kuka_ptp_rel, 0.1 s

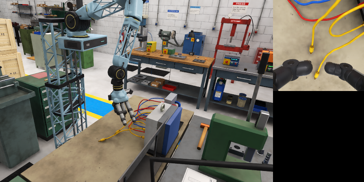R joints 8 64 -25 119 -73 -24 94, 523 -263 147, 10 -2 -99, 77 -63 9, 20, tips 0 -23 158, 30 125 157, 0 21 160, -30 125 157. Torso joints 877. Base. Camera 925 -1160 746, -29 87 -40, 94 34 5

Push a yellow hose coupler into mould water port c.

PTP_REL {A1 1.00, A2 0.74, A3 1.07, A4 -0.74, A5 0.58, A6 0.66, A7 3.15}
GRIP(20.3)
